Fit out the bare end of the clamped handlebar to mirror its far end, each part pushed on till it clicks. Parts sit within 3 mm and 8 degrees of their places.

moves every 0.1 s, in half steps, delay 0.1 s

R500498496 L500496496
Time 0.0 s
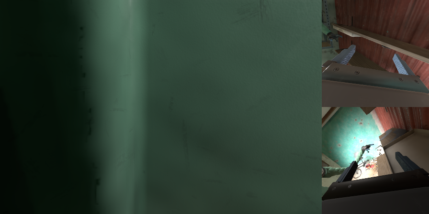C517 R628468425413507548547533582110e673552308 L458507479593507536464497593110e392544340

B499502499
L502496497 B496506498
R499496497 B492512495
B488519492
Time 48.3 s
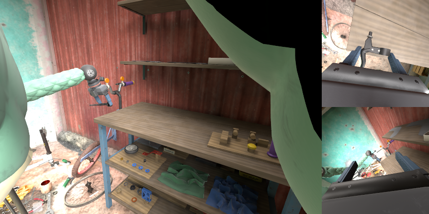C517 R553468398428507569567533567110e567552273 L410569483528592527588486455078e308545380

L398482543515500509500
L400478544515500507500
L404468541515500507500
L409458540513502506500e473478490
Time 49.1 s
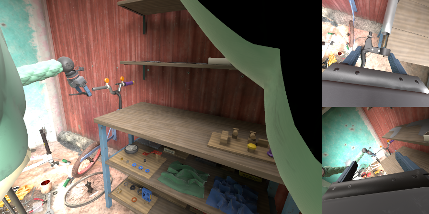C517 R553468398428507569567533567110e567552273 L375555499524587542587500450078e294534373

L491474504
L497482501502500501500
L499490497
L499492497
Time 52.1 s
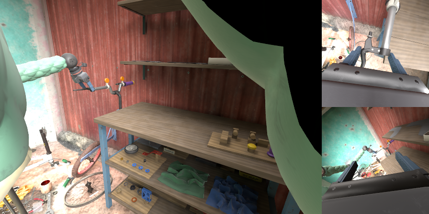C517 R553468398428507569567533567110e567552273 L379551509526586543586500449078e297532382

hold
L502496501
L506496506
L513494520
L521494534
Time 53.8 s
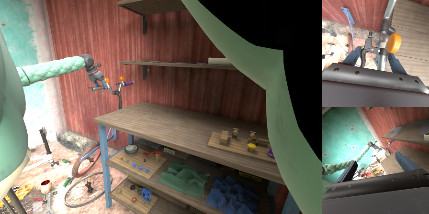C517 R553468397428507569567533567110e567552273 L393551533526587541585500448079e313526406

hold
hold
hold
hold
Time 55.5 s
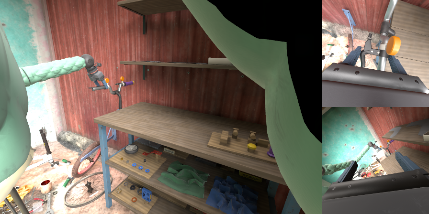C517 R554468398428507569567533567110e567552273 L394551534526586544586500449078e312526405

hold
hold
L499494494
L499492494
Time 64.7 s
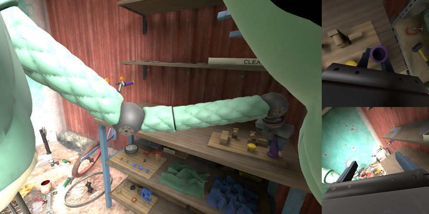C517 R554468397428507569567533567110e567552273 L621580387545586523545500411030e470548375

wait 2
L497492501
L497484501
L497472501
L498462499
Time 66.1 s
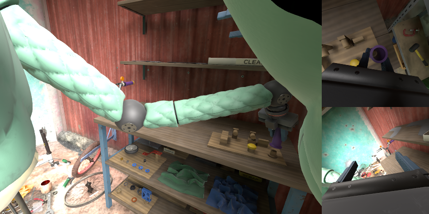C517 R554468397428507569567533567110e567552273 L621570387545587523545500411030e471546376

L488492504502502501500
L475486510503504502500
L458480514507508504500e484498530
L436478524509512508500
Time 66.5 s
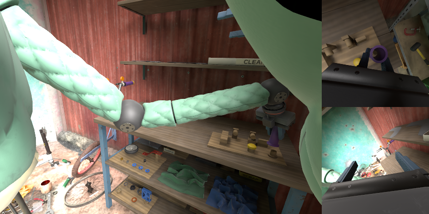C517 R554468397428507569567533567110e567552273 L617568389544587523543502410030e469546378

L422476531511516512500
L409482537515520514500
L401488538516520517500
L400494539516520517500
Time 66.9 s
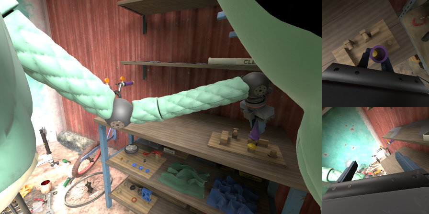C517 R554468397428507569567533567110e567552273 L597564397539588527529516406030e454549392

L400494539517520518500e434494560
L399496541517522518500e430488563
L398494543516522517500e427488561
L401494542516520517500e428486554
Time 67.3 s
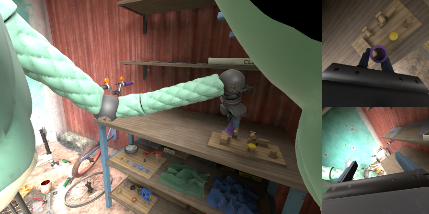C517 R554468397428507569567533567110e567552273 L576563405533588533511531406030e437548406

L401494542517520515500
L401492542517520515500
L399492541516520517500
L398492543517522518500
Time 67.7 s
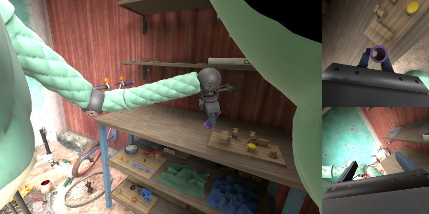C517 R554468397428507569567533567110e567552273 L555562414528588539492543410030e419544417

L400492544516522517500
L401492542516520517500
L399492541516522517500
L402492540517520515500e414458541
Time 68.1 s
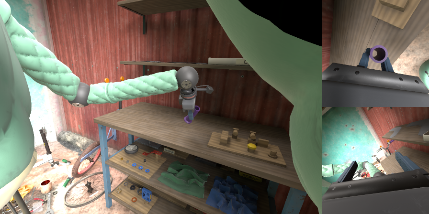C517 R554468398428507569567533567110e567552273 L533561423525586545472551419030e399537426

L403492543517520515500
L405492540516520517500
L402490540516522517500
L403490539517522515500
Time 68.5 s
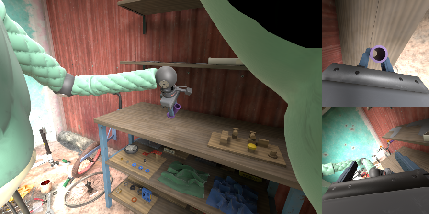C517 R554468398428507569567533567110e567552273 L512560433523582552454556431030e378527434

L402490540517520515500
L402490540517520515500
L406490538517520515500
L403490539517520518500
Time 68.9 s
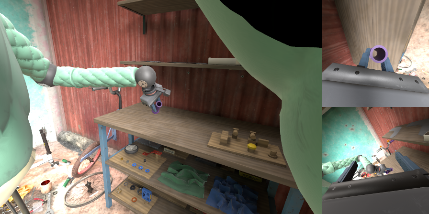C517 R553468398428507569567533567110e567552273 L491559442523578558438558447030e356516436

L405490540516520517500
L405490540516522517500e408432497
L404490537517522515500e409430491
L403490539517522515500e411430485
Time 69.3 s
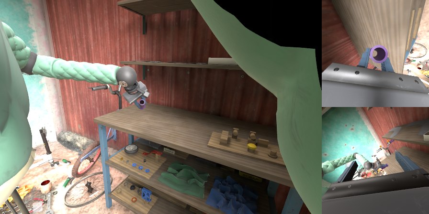C517 R553468398428507569567533567110e567552273 L470557451523573564424555465030e334500435

L406490538517520515500
L406490538517520515500
L405490535517520515500
L405490535517522515500
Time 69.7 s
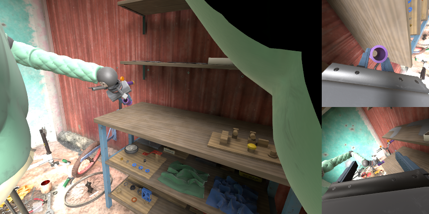C517 R553468398428507569567533567110e567552273 L450556459526568569414549484030e314484429

L407490536517522515500
L406490538518520516500
L406490538517520515500
L403490539516522517500
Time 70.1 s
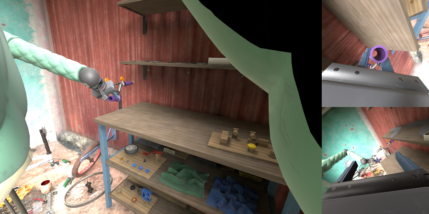C517 R553468398428507569567533567110e567552273 L429554468529562573408539504030e298467420

L404488537516522517500
L407488536518520516500
L410490536517520515500
L407490536517522515500
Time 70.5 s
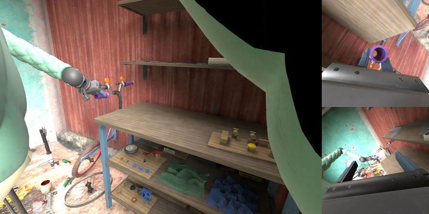C517 R553468398428507569567533567110e567552273 L409553477534557575406526523030e288450410

L406490538517522515500e473446464
L407490536517520515500e476456466
L410490536517518515500e478466467
L419492532515518514500e484474473
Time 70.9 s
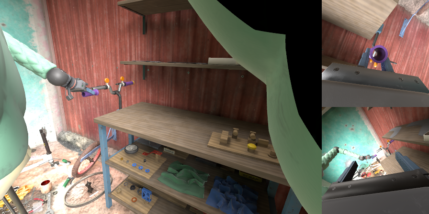C517 R553468398428507569567533567110e567552273 L388551485540552576409511540030e282438401

L434492527511516512500
L450492520509510508500
L465494514506506506500
L481494507505504503500
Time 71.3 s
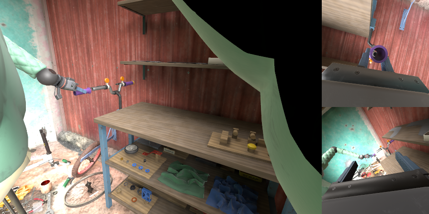C517 R553468398428507569567533567110e567552273 L377551491543550575413503548030e279434397

L490494501503504502500
L494496499
L496496500
hold
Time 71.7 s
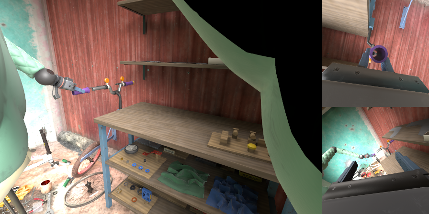C517 R553468398428507569567533567110e567552273 L375551491544549575413501550030e279434396

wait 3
L500496496
L503496492
hold
hold
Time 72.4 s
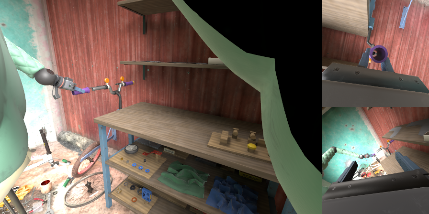C517 R553468398428507569567533567110e567552273 L376550491544549575413501550030e279434396

hold
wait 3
L503496499
L505496503
L507496511499500502500
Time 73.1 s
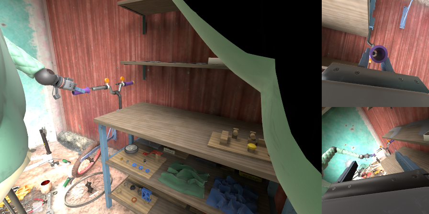C517 R553468398428507569567533567110e567552273 L376550491544549575413501550030e279434397

L510496518
L513496520
L514496518
L513494517500500500500
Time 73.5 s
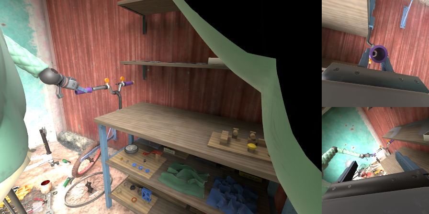C517 R553468398428507569567533567110e567552273 L379551496544550575413501550030e281436399

L509494515
L507496511
L508496510
L506496506
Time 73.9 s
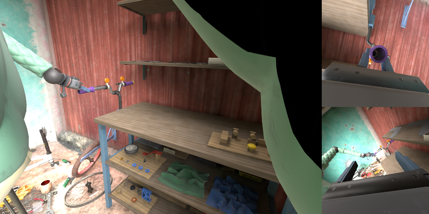C517 R553468398428507569567533567110e567552273 L381550500544550575413501550030e282438401

L503496502
hold
hold
L499496497
hold
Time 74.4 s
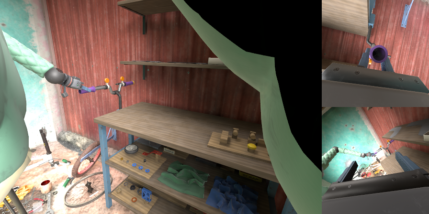C517 R553468398428507569567533567110e567552273 L381550500544550575413501550030e282438401

hold
L502496501
L506496506
L513496517
L519496530
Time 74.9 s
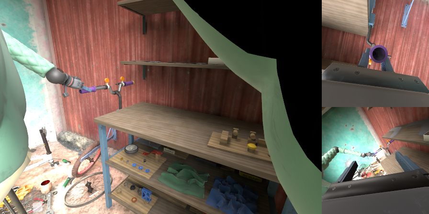C517 R553468398428507569567533567110e567552273 L382550503544550575413501550030e283439403

L526496542
L529496548
L530496550
L530496547
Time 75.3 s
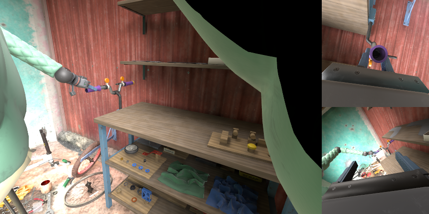C517 R553468398428507569567533567110e567552273 L389550514544550575413501550030e286446408

L523496535
L516496527
L513496520
L513496517
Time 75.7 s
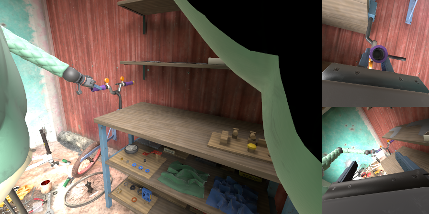C517 R553468398428507569567533567110e567552273 L393550521544550575413501550030e289451411

L511496516
L514496523
L515496526
L515496528
